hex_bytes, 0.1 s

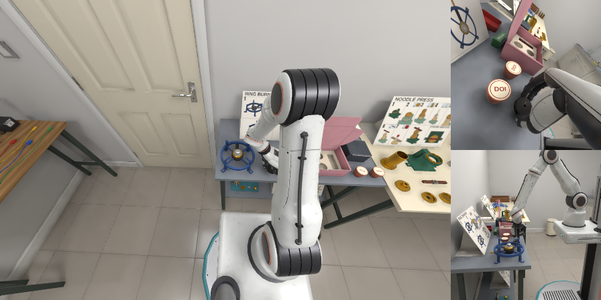R 270 807 454, 0 100 0, 97 -1 -23, 49, tips 21 32 176, 34 102 178, 8 104 178, -14 58 85, -30 57 76. Base. Camera 829, 0 81 58, 100 0 0

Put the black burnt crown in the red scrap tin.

80D80376C8017FE79CBEF8008008008008008008008008007FB8057EF7FD8067ED800800800
